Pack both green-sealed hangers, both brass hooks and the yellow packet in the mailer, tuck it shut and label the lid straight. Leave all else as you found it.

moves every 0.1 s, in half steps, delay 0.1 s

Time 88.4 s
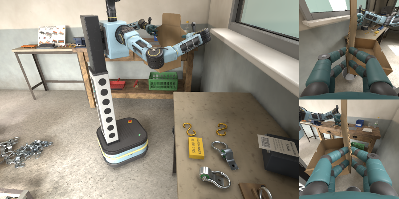C529 R561556546475523594596496527000t518493630i519507630m481507631r481493630e504564471 L518556635556524421418505443000t519505631i519492630m481492631r481506630e414559698

B482440436
B484443440
B485448446
B487454452
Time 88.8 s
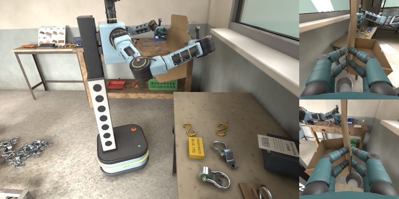C529 R557556493494523597600496508000t518493630i519507630m481507631r481493630e487564431 L532555588540524412409505460000t519505631i519492630m481492631r481506630e442559671

B489462459
B492470468
B495478477
B497486486
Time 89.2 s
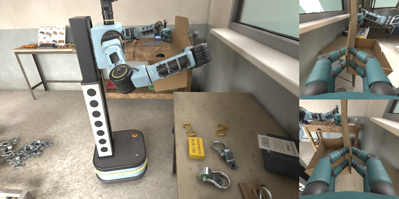C529 R549556460506523597600496495000t518493630i519507630m481507631r481493630e472564407 L536555557529524407404505471000t519505631i519492630m481492631r481506630e457559650

B499494494
B504493497
Rr500514494 B510483495
B516471491
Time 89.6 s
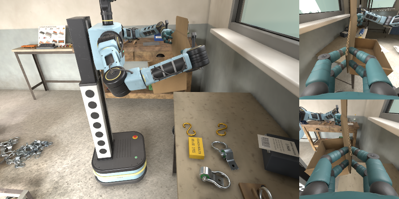C529 R547555453508524597600495492000t518493630i519507630m481507631r481493630e469564401 L537555551526524407404505474000t519505631i519492630m481492631r481506630e461559645

B521461488
B525452485
B527446483
B529443481
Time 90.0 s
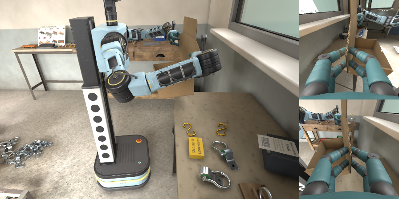C529 R555556434512524596599496489000t518493630i519507630m481507631r481493630e475564385 L548556532523524406403505477000t519505631i519492630m481492631r481506630e476559629

B530443481
B529444482
B527447483
B525453484
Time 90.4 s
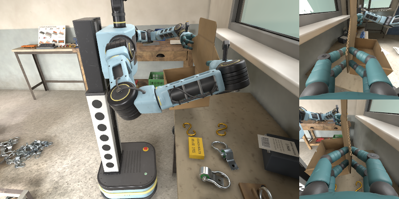C529 R565556404517523596599496484000t518493631i519507630m481507631r481493630e482564360 L564556502518524405402505483000t519505631i519492630m481492631r481506630e496559603

B521461487
B515471490
B510481494
hold
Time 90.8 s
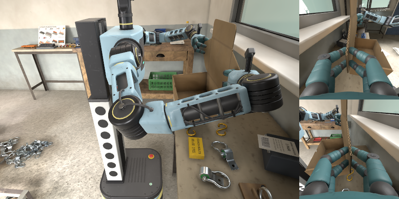C529 R571556382521523595598496480000t518493630i519507630m481507631r481493630e486564342 L574556480514524404401505487000t519505631i519492630m481492631r481506630e509559584

hold
hold
hold
hold
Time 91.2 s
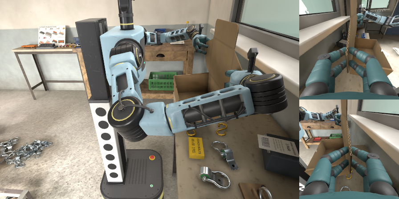C529 R571555381521524595598495479000t518493631i519507630m481507631r481493630e487564340 L574555479514524404401505487000t519505631i519492630m481492631r481506630e511559582

hold
hold
hold
hold
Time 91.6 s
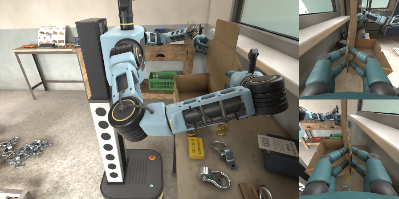C529 R571556380521523595598496479000t518493631i519507630m481507631r481493630e487564340 L574556478514524404401505487000t519505631i519492630m481492631r481506630e511559582

R500500514 L502502516
R504506532500502500500 L508506531500502500500
R512514565 L522516564
R519524596500504500500 L533524595500504500500
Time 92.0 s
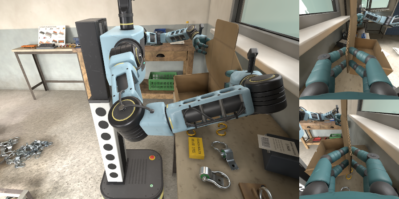C529 R571556381521523595598496479000t518493630i519507630m481507631r481493630e487564340 L575556480514524404401505487000t519505631i519492630m481492631r481506630e511559582

R528536618500506500500 L544536618500504500500
R533546627500506500500 L551546627500506500500
R535552623500506500500 L552552621
R533554609e533538524 L549556609500504500500
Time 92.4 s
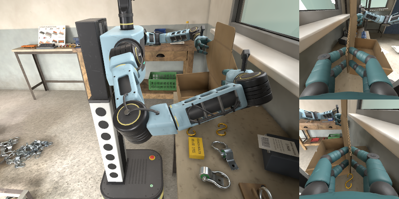C529 R576561397523524594597496477000t518493631i519507630m481507631r481493630e489569342 L581561495512524404401505489000t519505631i519492630m481492631r481506630e507560584

R528554583500504498500e527532523 L540556584500504500500
R519552558500504498500 L529552559
R512548533 L516548532
R504544516 L506544515
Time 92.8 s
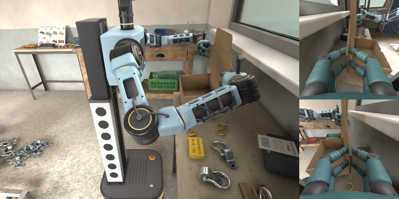C529 R581570412525524594597496476000t518493631i519507630m481507631r481493630e494575345 L589570510509523403400505492000t519505631i519492630m481492631r481506630e509563582

R500536504 L501536506
R498530500 L498528502
R498522500 L498520500
R498516500 L498514500
